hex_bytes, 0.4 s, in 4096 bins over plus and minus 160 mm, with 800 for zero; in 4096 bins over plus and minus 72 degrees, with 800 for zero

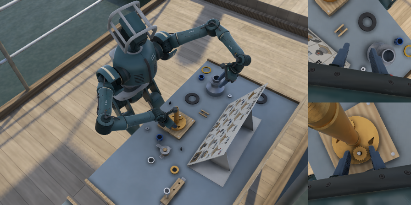R 20 1406 961, 40 87 29, 59 0 -81, 43. L 315 1251 1142, -50 87 5, 9 -1 100, 48. Base. Camera 1458, -5 78 63, 100 7 0

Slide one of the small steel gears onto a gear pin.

6B57455F285380076D92E800800800800800800912800800800
